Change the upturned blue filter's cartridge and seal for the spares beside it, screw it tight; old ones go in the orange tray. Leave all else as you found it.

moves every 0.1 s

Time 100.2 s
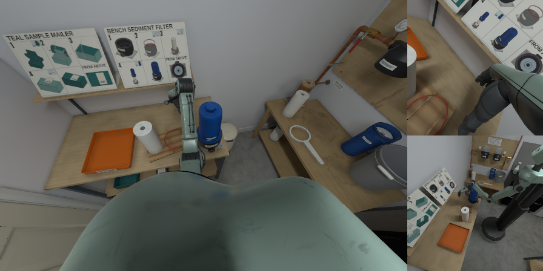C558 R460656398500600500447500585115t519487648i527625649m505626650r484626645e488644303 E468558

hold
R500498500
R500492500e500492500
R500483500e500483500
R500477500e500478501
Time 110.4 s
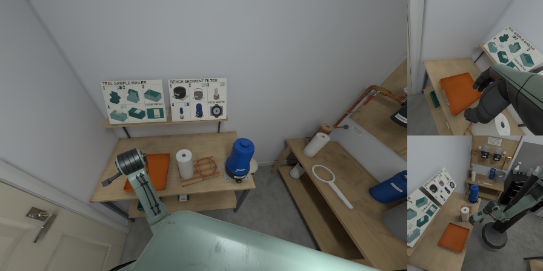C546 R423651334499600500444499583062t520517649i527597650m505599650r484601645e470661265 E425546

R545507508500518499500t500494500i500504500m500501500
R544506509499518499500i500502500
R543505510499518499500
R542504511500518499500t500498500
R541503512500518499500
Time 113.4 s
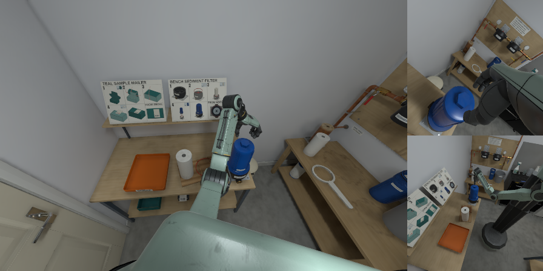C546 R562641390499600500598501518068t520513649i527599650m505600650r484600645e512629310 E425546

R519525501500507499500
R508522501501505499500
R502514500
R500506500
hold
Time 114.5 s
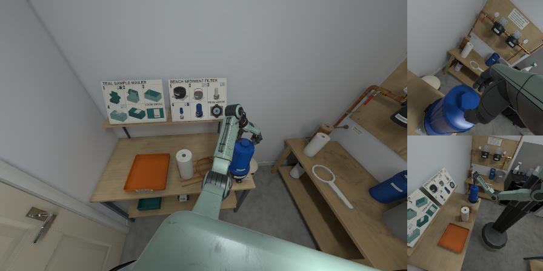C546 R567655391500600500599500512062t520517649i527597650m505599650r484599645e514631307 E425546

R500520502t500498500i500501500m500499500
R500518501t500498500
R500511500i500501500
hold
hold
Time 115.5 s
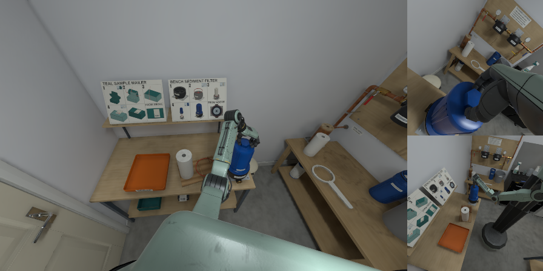C546 R567662392500600500599500512048t519522649i527589650m505589650r484588646e513633306 E425546

Rt500505499i500497499m500500499r500495500
Rt502521495i500490497m500496498
Rt503536489i500482495m500492496
Rt504540487i500479495m500489497r500501500
R501500500500496500500t504541487i499475494m500486497
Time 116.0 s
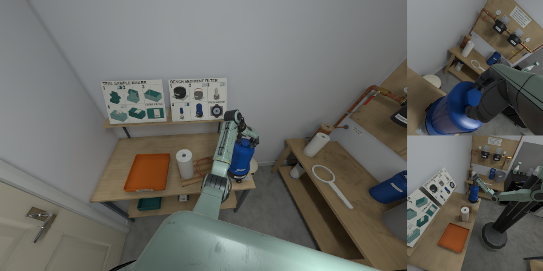C546 R567662391500600500599500513045t520525648i527589650m505589649r484585646e513633306 E425546

R501500500500492500500r500497500
R501500500500488500500m501486496
R501500501500485500500t501540487
R501500501500481500500
R500500502500477500500
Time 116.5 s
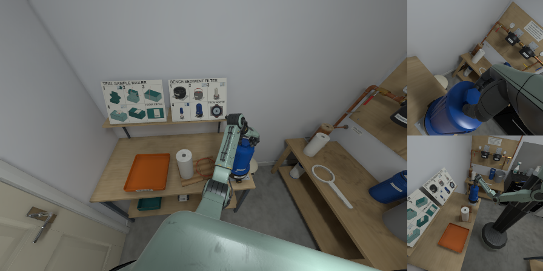C546 R567662391500600500592500539043t528525649i525589650m505585649r484582646e514638302 E425546

R500500503500471500500t493540486i502474493m501490497
R500500502501465500500
R500500502501462501500t491540486
R501500502500460501500
R502500501500460500500
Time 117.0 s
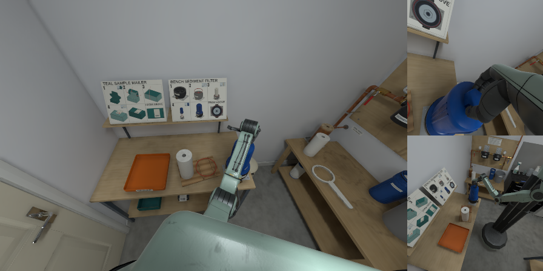C546 R567662392500600499549500587044t519524648i527588650m505587650r484582646e520642295 E425546

R503500500501461500500
R503500500501461501500i500477494m500487496
R503500501500461501500
R503500501500461501500
R503500502500462501500t500533491i500481496m500489497
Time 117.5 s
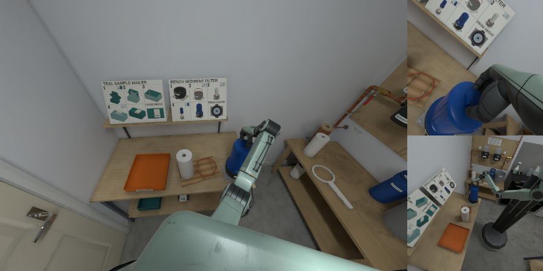C546 R566662391500600500478500597044t519524648i527588650m505587650r484582646e532635296 E425546

R503500502500469500500t500513498i500493499m500496499
R503500502501478500500t499500500i500501500m500501500
R503500502500488501500t499500500r500501500
R502501502500497501500t497500500i500501500m500501500r500502500
R502501501500501500500m500501500
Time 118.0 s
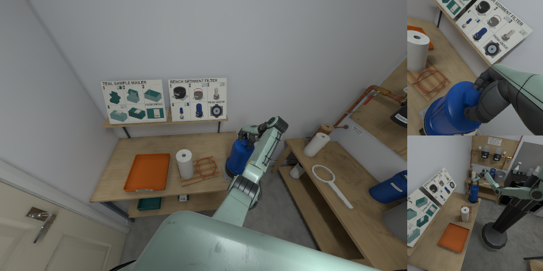C546 R567662392500600500452500588049t521521649i527590650m505588650r484584646e538626300 E425546

R501501500500504500500t497499499i500502500m500503500r500503500
R500501500500509500500t497494499i500507500m500506500r500508500
R500501500500515500500t498491499i500512500m500509500r500513500
R500500501500525500500t500491500i500515500m500510500r500513500
R499501500500534500500t501496500i500512499
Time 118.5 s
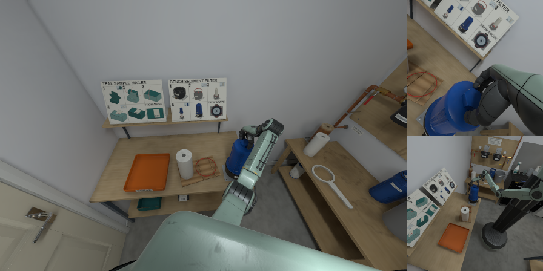C546 R567662392499600500482500598070t518512648i527604650m506599650r484598646e534632297 E425546

R499501500500538499500t501500501i500504500
R499500500500538499500i500497500
R500500500500538500500i500494501
R500501500500538500500i500494500
R499501500499538499500i500498500m500498500
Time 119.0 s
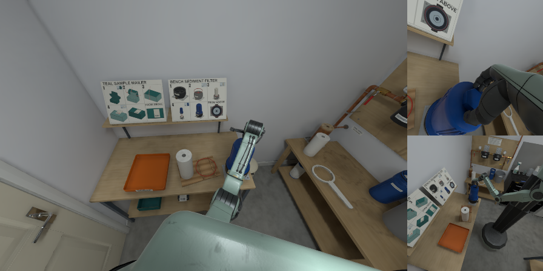C546 R567662391499600501552500585069t518513649i527600650m506601650r484600646e522642294 E425546

R499501500499538499500t501503500i500498500m500499500
R499501501499539499500t502514499i500493500m500496500
R500500501499539499500t502523497i500488499m500493499
R500501500499539499500t503534493i500481498m500488499r500494500
R500501501500539500500t505538490i500480497m500488498r500493500
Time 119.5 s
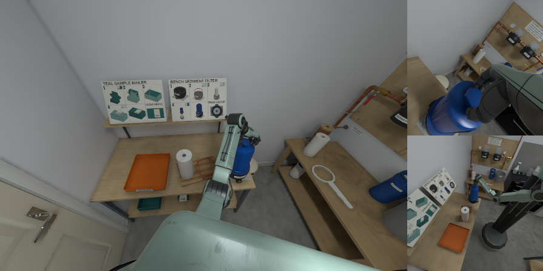C546 R567662391499600500596501528048t517524648i527590649m506591649r484597646e514638302 E425546

R502500502500538499500t506540488i499479496m500488498
R503500503499531499500t506539488i499476495m500489498r500494500
R503500502499521500500t507539487m500489498r500492500
R503499501499504500500t508540487
R503499501499488500500t508537489i499478495m501490498
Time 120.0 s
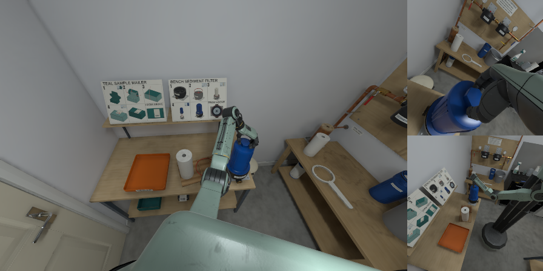C546 R566662391500600500600500494045t518525648i527590650m505589649r484586646e513629310 E425546

R503499501500474500500t506534490i500480495m501492498
R503500502501464500500t503530492i500483497m501494499
R503500502501461500500t502524494i500486498m501496499
R503499503500461500500t502522495
R503500503500460500500t501520496i500488498m501497499
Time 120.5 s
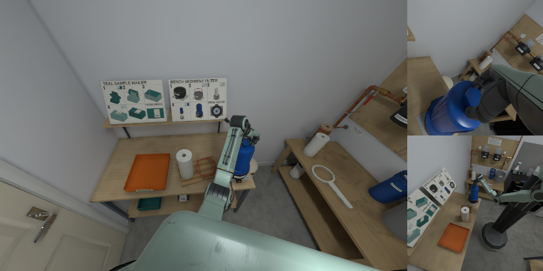C546 R567662391500600499582500557046t519523649i527589650m505588649r484586646e515640299 E425546

R502500503501460500500i500489498
R502500502501460501500t501523495
R502500502501460501500t501527493i500487497m500497499
R501500503501461500500t501531492i500485497m500495499
R501499503500461500500t502533492i500484497
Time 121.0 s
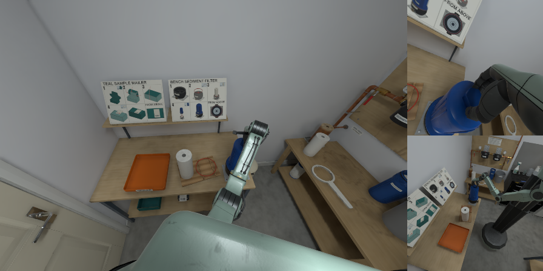C546 R567661391501600500521500598046t519523648i528589650m505588649r484586646e524641294 E425546

R501499503500461501500t502534491i499483496m501494499
R501500503500460501500
R501500503501462501500t501525494i499487497m500496499
R500499503501469501500t500508499i500496500m500499500
R500499503500478500500t499500500i501500500m500501500
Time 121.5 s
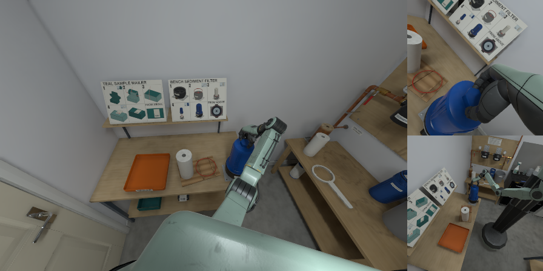C546 R567661391500600500457500590047t520522649i527589650m505588649r484586646e536629298 E425546

R500500503500488500500t499499500i501501500r500501500
Ri500501500m500502500r500502500
Rt499500500i500502500m500502500
Rt499499500i500504500m500504500r500504500
Rt500494499i500507500m500507500r500508500
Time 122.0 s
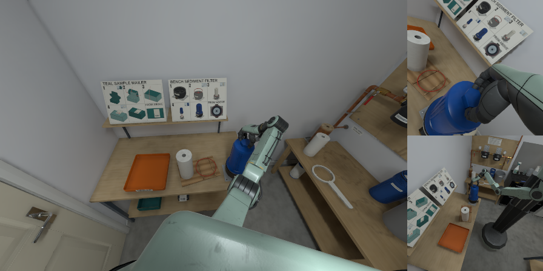C546 R567661392500600500451500587053t519519649i528592650m505591649r484589646e538626300 E425546

Rt500491499i500509500m500509500r500512500
Rt501493500i499506500
Rt501498500
R500499499
R500499499500502500500t500501500
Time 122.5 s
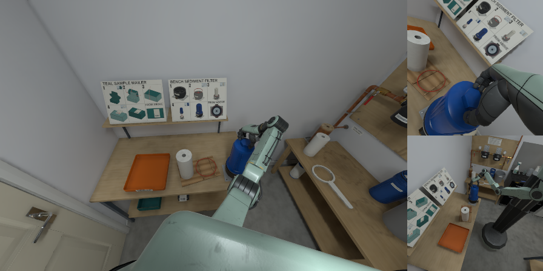C546 R567661392500600500452500587068t519512648i527599650m505599649r484600646e538626300 E425546

R500500500500505500500
R499501500500512500500
R499500500500520500500
R499500500500529500500
R499500500500536500500
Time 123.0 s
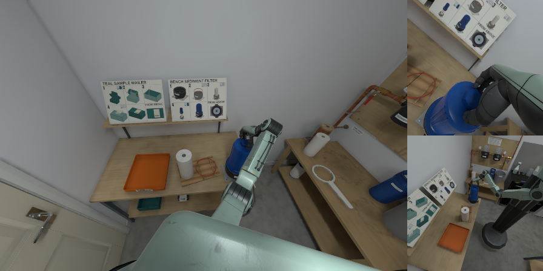C546 R567661392499600500487500599068t519513648i527599650m505599649r484600646e533634296 E425546

R500500499500538500500
R500500500500538499500
R500500500500538499500
R499500500500538499500
R499500500499538499500
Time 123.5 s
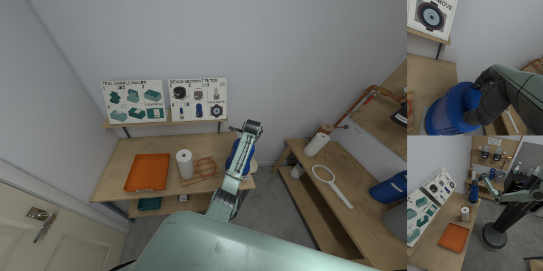C546 R567661391499600501557500582068t519513648i527599650m505599649r484600646e521642294 E425546

R500500500499538499500t500502500i500498500m500499500r500499500
R500500501499539499500t500506500i500495500m500496500r500495500
R500500501499539500500t500509500i500492500m500492500r500492500
R499500500499536500500t500511500i500490500m500490500r500490500
R499500500499528499500t500503500i500498500m500500501r500495500
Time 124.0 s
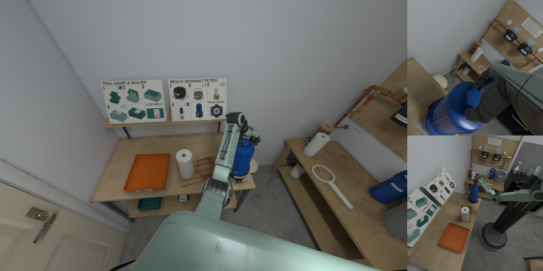C546 R567661391499600501597501525049t519522648i527590650m505590649r484591646e514637302 E425546

R500500500499515499500t501519497i500490499m500496500r500496500
R500500500499498499500t503533492i500483497m500492498
R501500499499483500500t504539488i500479495m500489497
R501500499500470500500
R502500500500463500500t502539487i500475494m501486497r500496500
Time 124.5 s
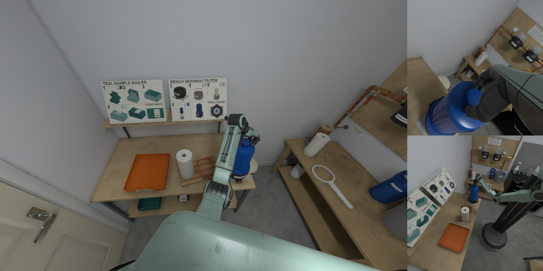C546 R566661391500600500588500547045t521526648i527589650m505591650r484588646e514638301 E425546

R502499501500460500500t502538488i500476494
R502500501500459500500t501534490i499478495m501488497
R502500501500460501500t501531491i499482496m500490497
R502500501501461501500t500526494i500485497m500492498
R502500501501461500500t499521495i500487498m500493498
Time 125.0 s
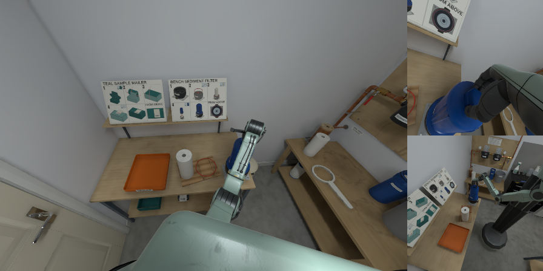C546 R566661391500600500533500594045t521525649i527588650m505590650r484584646e523641294 E425546

R502500501501462500500t498519496i500489498m501494499
R502500502501461501500t497517496i500490498m501495499
R502500502500460501500t497520496i500489498m501494499
R502500502501462500500t498515497i500492499m500496499
R502500502501470500500t499505500i500498500m500499500
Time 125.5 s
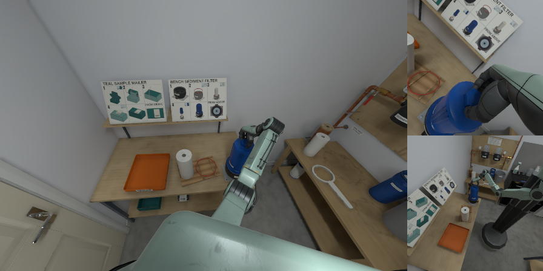C546 R566661391500600500464500593046t521523649i527588650m505589650r484584646e535631298 E425546

R502500502501479500500t500501500i500501500m500501500
Rt499500500i500501500m500501500r500501500
Rt499500500i500502500m500502500r500502500
R500500500500501501500m500502500
R500500500500504501500t498498500i500504500m500504500r500504500
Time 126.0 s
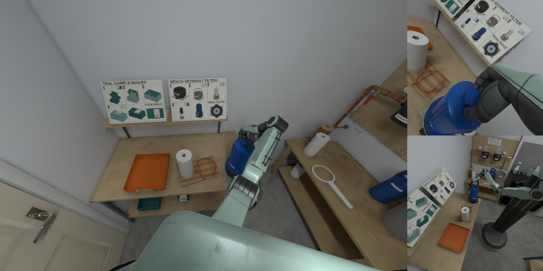C546 R567661391500600500454500589051t522521649i527590650m505592650r484586646e538627300 E425546

R500500500500510500500t498493499i500507500m500507500r500509500
R499500500500517500500t498490499i500509500m500508500r500513500
R499500500500527499500i500506500
R500500500500534499500t499498500
R500500500500537500500
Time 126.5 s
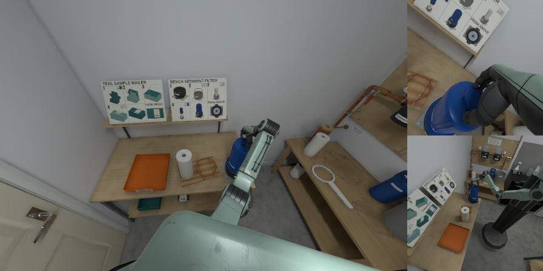C546 R567661391500600500500500600069t520512648i527599650m505600650r484600646e531636295 E425546

R499500500500538500500
R500500500500538499500m500499500
R500500500500538499500
R499501500500538499500
R499500500499538499500
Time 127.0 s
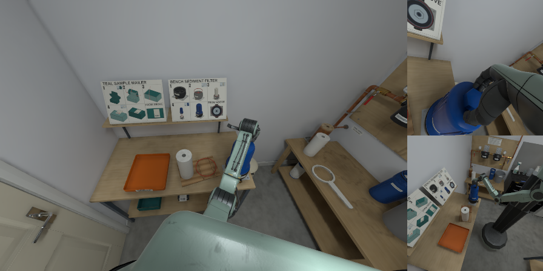C546 R567661391499600501567500574067t519513648i527599650m506599650r484600646e519642295 E425546

R500500500499538499500
R500501501499539500500t500502500i500499500m500499500r500499500
R500500501499540500500t500505500i500495500m500496500r500495500
R500500500498539499500t500508500i500492500m500492500r500492500
R499500500499536499500t500510500i500490500m500490500r500490500
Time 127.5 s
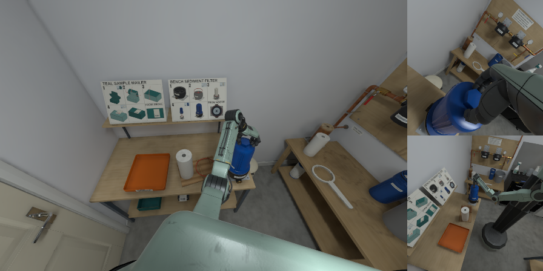C546 R567661391500600501600500509055t520519648i527593650m506593650r484594646e513634305 E425546

R499500500499528500500t500502500i500499500m500499500r500495500
R500500499499515500500t501514498i500493499m500497499r500495500
R500500499499498500500t502528494i499485497m500493498
R500499499499482500500t504540488i499477495m500488497
R501499499500469500500
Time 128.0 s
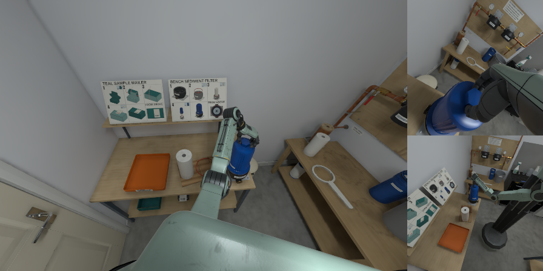C546 R567661391500600500600500508045t521526648i526590649m505590649r484587646e513631308 E425546

R501499499500462500500t502539487i500475494m500487497r500497500
R501499500500460500500
R502499500500460500500t500535489i500476495
R502500500501461500500t500531491i500480496m501490498
R502500500501461500500t499527493i500483497m501491498
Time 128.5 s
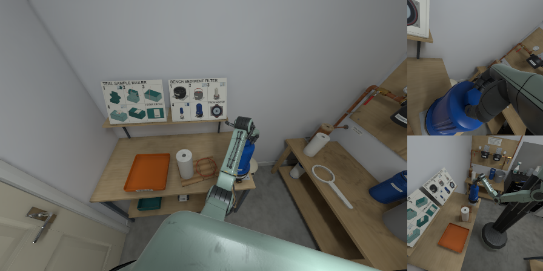C546 R566660391500600500568500573045t522525648i526589650m505589650r484584646e517641297 E425546

R502500500500460500500t498523494i501486497m501493498
R502500501500460501500t497518496i501488498m500494499
R502500501501461501500t497516497i500489499m500495499
R502500501501461501500
R502500501500460500500t497521496i500489498
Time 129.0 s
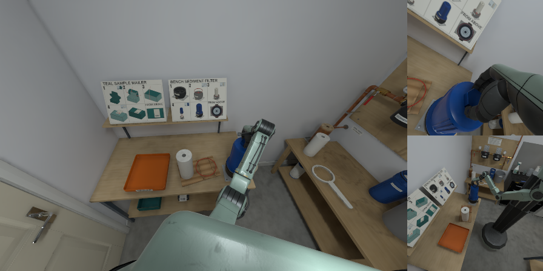C546 R566660391500600500500500600046t521523649i527588650m505589650r484584646e528638295 E425546

R502500501500460500500
R503500501501465501500t498512498i500494499m500497499
R502500502501473501500t500501500i500499500m500499500
R502500502500482500500t500499500i499501500m500501500r500501500
R502500502500492500500
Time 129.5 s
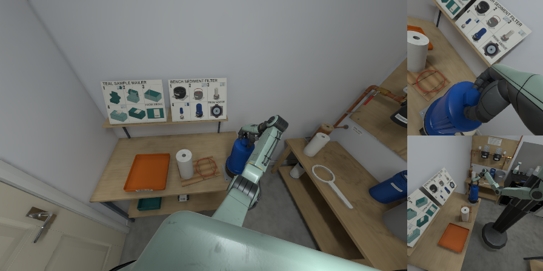C546 R567660391500600500452500588049t522521649i527589650m505589650r484585646e538627300 E425546

R501500501t499500500i500501500m500502500r500502500
Rt499500500i500501500m500502500r500502500
Rt499496499i500505500m500505500r500505500
Rt498493499i500509500m500508500r500511500
Rt498492500i500509500m500508500r500513500
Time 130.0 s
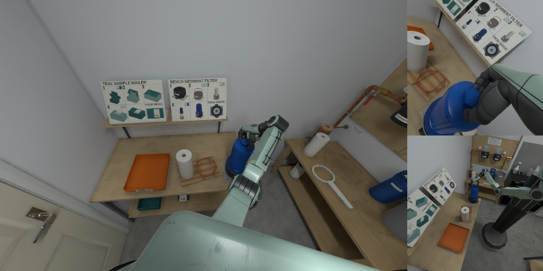C546 R567660391500600500451500587061t521516648i527596650m505596650r484594646e538626300 E425546

Rt498495500i500505500r500509500
Rt499499500m500502500
hold
R500500499500501500500
R500500500500504500500
R500500500500511500500
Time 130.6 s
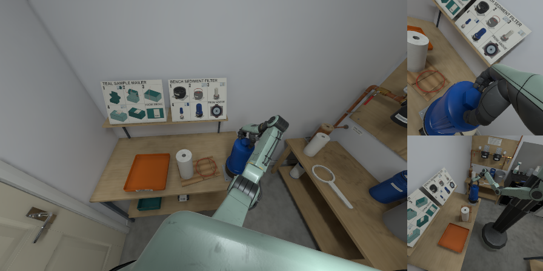C546 R567660391500600500454500589067t520513648i527599650m505599650r484600646e538627299 E425546

R499500500500518500500
R499500499500527500500
R499500499500535500500
R500500500500538500500
R500500500500538500500
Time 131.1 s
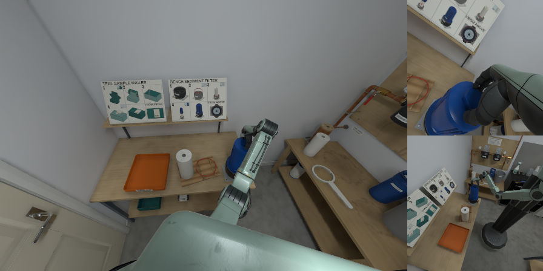C546 R567660391499600500507500600067t520513648i527599650m505599650r484600646e529638294 E425546

R500500500500538499500
R499501500499538499500
R499500500499539499500
R499500500499539499500
R500501501499539499500
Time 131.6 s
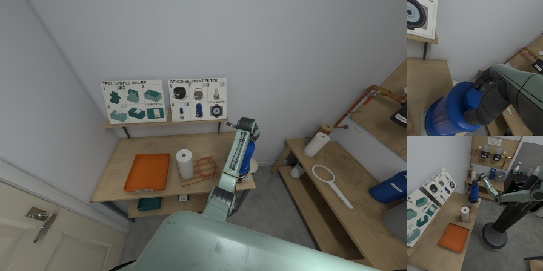C546 R567660391499600500573500569067t520513648i527599650m505600650r484600646e518641296 E425546

R500501501499539499500
R500500500499539500500t500504500i500497500m500497500r500497500
R500500500499539500500t500508500i500494500m500494500r500494500
R500501500499539500500t500510500i500491500m500491500r500491500
R499500500499533499500t500509500i500490500m500489500r500494500
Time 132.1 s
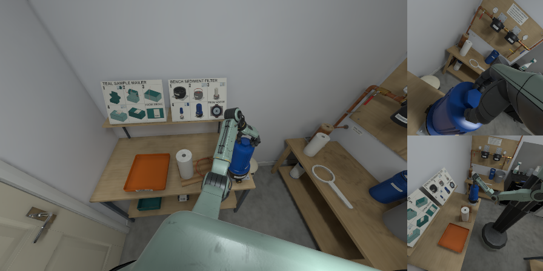C546 R567660392499600501600501500054t520520648i527593650m506594650r484594646e513630308 E425546

R499500499499523499500i500497500m500499500r500495500
R500500499499508500500t501518497i500491498m500498499
R500500499499492501500t504533491i500484496m500493497
R500500499499477500500t504538488i500480495m500489497
R501500500500466500500t503539487i500476494m500486497r500499500
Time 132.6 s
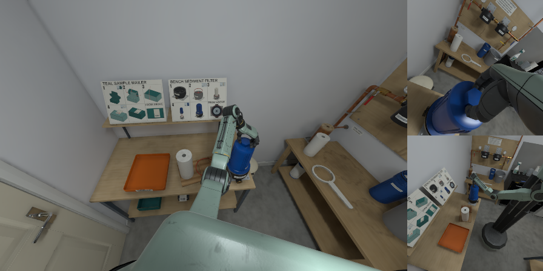C546 R567660391500600500600500497045t521526648i527590650m505591649r484589646e513629309 E425546

R501500500500461500500i500475494r500495500
R502500500500460500500t502538488
R502500500500460501500t501534490i500477495m500488497
R502500501501460501500t501529492i499482496m500490497
R502500501501460500500t500525494i499485497m500492498
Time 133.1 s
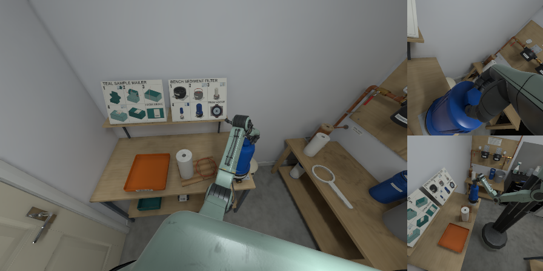C546 R567660391500600499576501565045t521525649i527589650m505589650r484584646e517640297 E425546

R502500501501460500500t499521495i500488498m501493498
R502500501501460500500t498518496i501489498m501494499
R502500501501460500500t498517496m501495499
R502500501501460500500t498522495i500487498m500494499
R502500501500460501500t499527493i500485497m500492498
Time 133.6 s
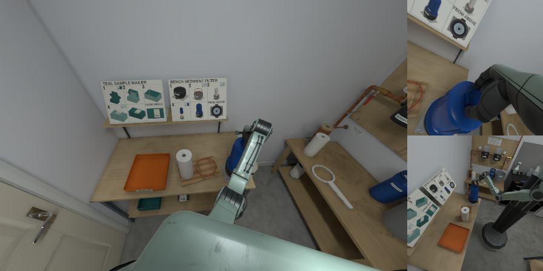C546 R566660391501600500511500599046t521524648i527589650m506589650r484584646e528638294 E425546

R502500501500460501500t499531492i499483497
R502500502501463500500t499520496i500489498m500494499
R502500502501471500500t500505500i500497500m500499500
R502500502501481501500t500499500i500501500m500501500
R501500502500491500500i500501500m500501500r500501500
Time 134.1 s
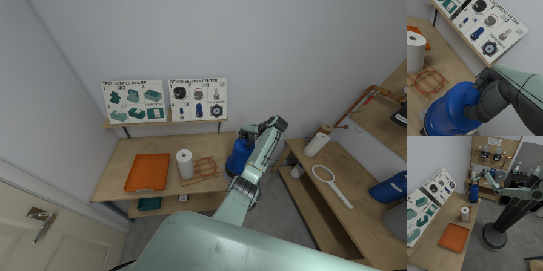C546 R567659391500600500454500589047t523522649i527589650m505589650r484584646e538627300 E425546

R501500501500498500500t498500500i500501500m500502500r500502500
R500500500500501500500t498500500i500501500m500502500
R500500500500505500500t498498500i500504500m500504500r500504500
R500500500500511500500t498493499i500509500m500507500r500510500
R500500500500518500500t498490499i500512500m500508500r500513500
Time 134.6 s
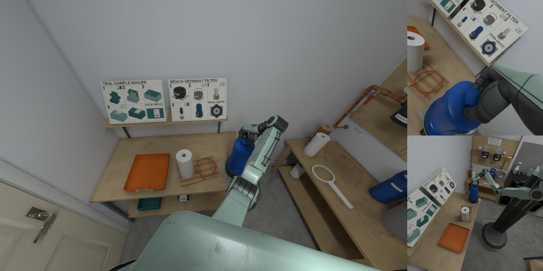C546 R567659391500600500460500592056t521519649i527594650m505594650r484590646e537628299 E425546

R499500500500528500500t499493500i500507500
R499500500500536500500t499498500i500501500
R499500500500539499500i500498500
R499500500500539499500t500501500
R500500500500538499500
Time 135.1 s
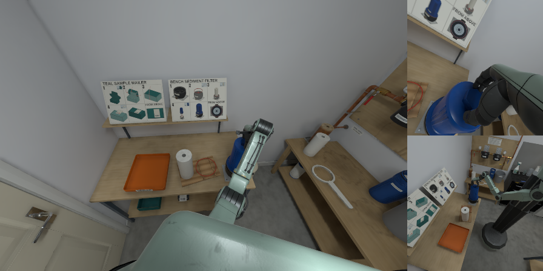C546 R567659391499600500525500597068t519513648i527600650m505599650r484600646e526640294 E425546

R500500500500538499500
R500500500500538499500
R500500500499538499500
R500500501499539500500
R500500501499539500500t500502500i500498500m500498500r500498500
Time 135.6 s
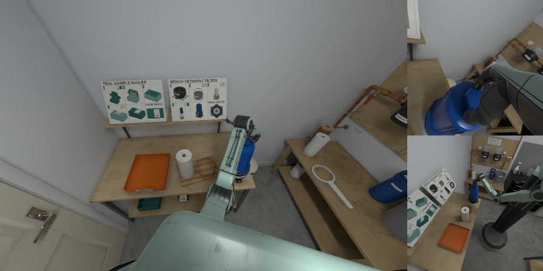C546 R567659391499600501583500555067t520513648i527599650m505600650r484600646e516640299 E425546

R500500500499539499500t500506500i500495500m500495500r500495500
R499501500499540499500t500509500i500492500m500492500r500492500
R499500500499535500500t500511500i500490500m500490500r500490500
R500500500499526500500t500503500i500498500m500499500r500495499
R500500499t501515498i500492499m500497499r500496499
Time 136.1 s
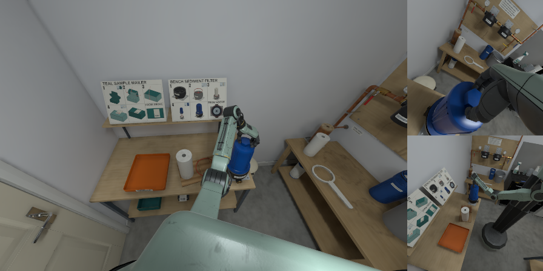C546 R567659391500600501600500492049t519522649i528591650m506590650r484589646e513628310 E425546

R500500499499495500500t503529493i499484497m500493498
R500500499499480500500t504539488i499478495m500489497
R501500499500468500500i499478495
R501499499500461500500t502539487i500474494m500488497r500497500
R502499500500459500500r500496500
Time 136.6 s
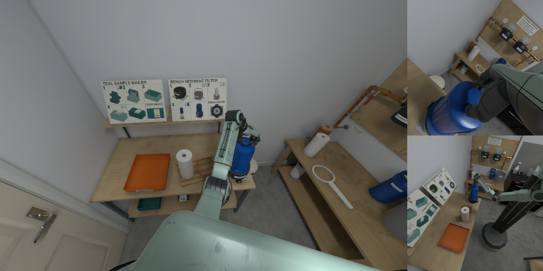C546 R567659391500600500595500532044t522526648i527590650m505590649r484587645e514636303 E425546

R502500500500460500500t501535489i500475495
R502500500500460500500t500531491i500480496m501491498
R502500500500460501500t499526493i500483496m501492498
R502500500500460501500t498522495i500486497m501494499
R502500501501460500500t498518496i500488498m500495499
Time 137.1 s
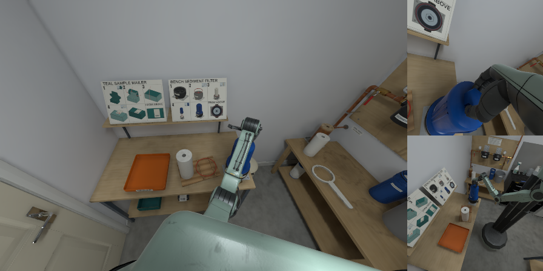C546 R566659391500600499547501588045t521525648i527589650m506589649r484584645e522641295 E425546

R502500501501461500500t497517496i500489498
R502500501500461501500m500496499
R502500501500460501500t498522495i500487498m500495499
R502500501501460501500t498526494i500485498m500494499
R503500501501466500500t499513498i500493499m500497499
